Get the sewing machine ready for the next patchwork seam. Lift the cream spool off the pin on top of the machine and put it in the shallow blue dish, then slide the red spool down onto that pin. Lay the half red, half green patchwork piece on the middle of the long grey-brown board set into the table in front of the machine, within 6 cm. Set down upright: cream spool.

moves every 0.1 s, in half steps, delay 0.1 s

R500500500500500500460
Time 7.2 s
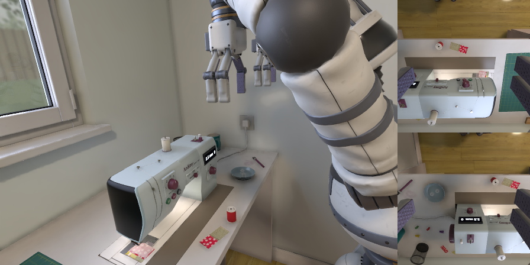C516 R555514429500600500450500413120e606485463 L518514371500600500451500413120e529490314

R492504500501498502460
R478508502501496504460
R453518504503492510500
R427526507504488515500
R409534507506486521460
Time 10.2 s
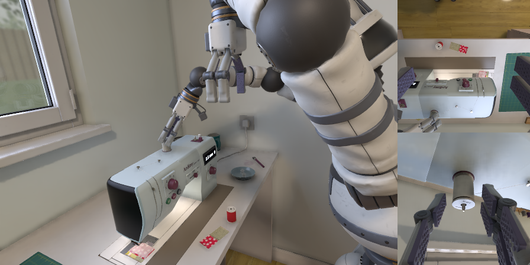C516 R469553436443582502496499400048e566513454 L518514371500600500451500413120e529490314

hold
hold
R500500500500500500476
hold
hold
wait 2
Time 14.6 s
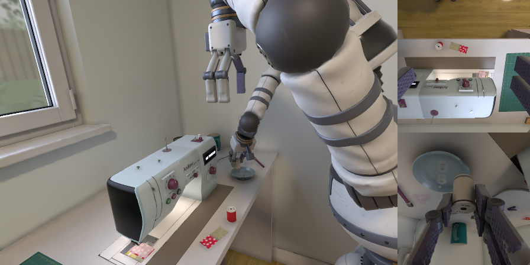C516 R534595469488582555402500478029e582502467 L518514371500600500451500413120e529490314

hold
hold
hold
hold
R511502510
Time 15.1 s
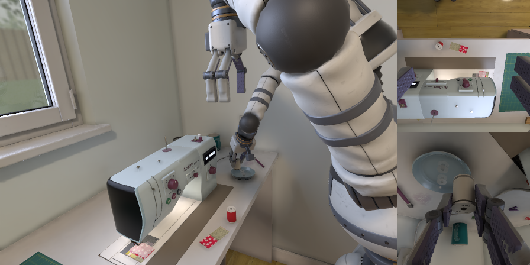C516 R534595469487582555402500478029e582503467 L518514371500600500451500413120e529490314

R526506522
R547510539498500499500
R558514549
R553524544498502499500e540506543
R537532532498502499500
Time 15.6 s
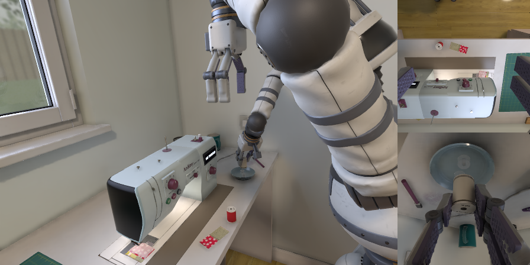C516 R545598478487583554403500478029e591502475 L518514371500600500451500413120e529490314

R519540516
R507546504
R500538500
R500526500
hold
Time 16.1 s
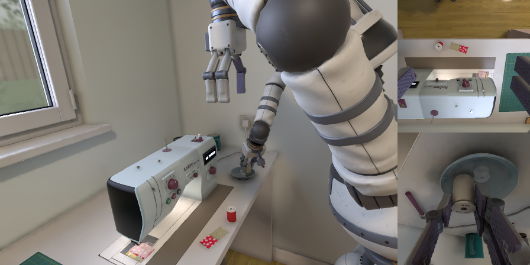C516 R547607480489584553402500478029e588507477 L518514371500600500451500413120e529490314

R500504500
hold
hold
R500500500500500500516
hold
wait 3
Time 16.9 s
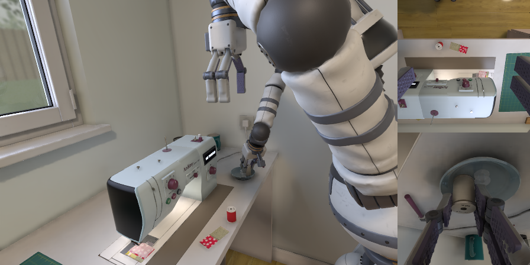C516 R547608480488584553402500478032e588508477 L518514371500600500451500413120e529490314

hold
R501492496
R503478487
R504458476
R507440463500498500500
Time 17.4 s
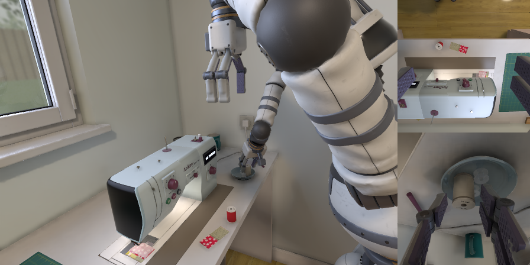C516 R548604477488584553402500478045e589505476 L518514371500600500451500413120e529490314

R502442452500492500513e517464479
R494464444502484499500e498480478
R486488438502474499500
R477496427502466501500
R476502417501460502500
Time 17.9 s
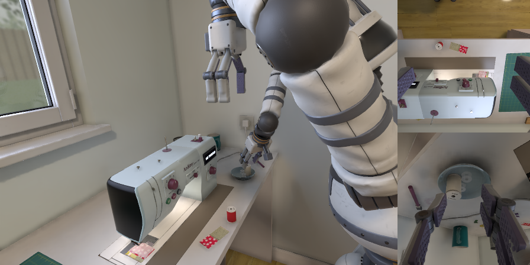C516 R546595465480583552406500465054e589500471 L518514371500600500451500413120e529490314

R476504415501460502500
R475506413501458502500
R474506416501458502500e468506465
R476504415501458502500
R476504415501460502500
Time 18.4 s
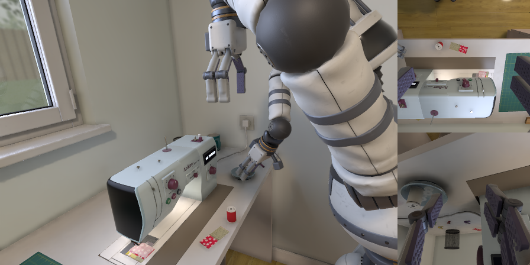C516 R539596443462582543425499434058e581499460 L518514371500600500451500413120e529490314

R475504413501460502500
R473504414501458502500
R473504414501458502500
R473504414501458502500
R475502413501458502500
